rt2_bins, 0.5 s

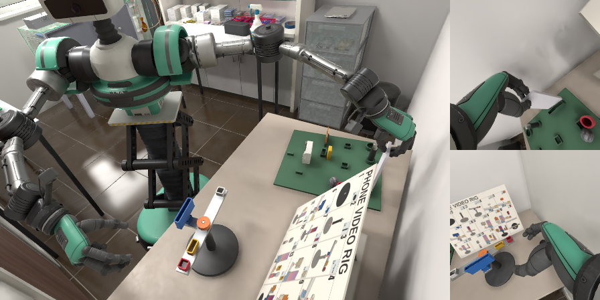R 611 164 212, -31 70 -64, 92 40 -1, 72, tips 14 3 124, 24 90 126, 6 91 125, -10 40 66, -21 39 60. L 335 815 200, -22 13 -97, -48 -88 -1, 3, tips 15 -38 123, 23 -57 125, 6 -57 125, -10 -42 57, -22 -41 52. Base. Camera 869 474 721, -72 -14 -68, -7 99 -12

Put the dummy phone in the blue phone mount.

0 128 128 128 128 128 128 63 128 128 128 128 128 128 128 128 128 128 128 128 128 128 128 143 81 155 129 127 56 255 128 128 128 128 128 128 128 128 128 128 128 128 127 127 127 128 128 128
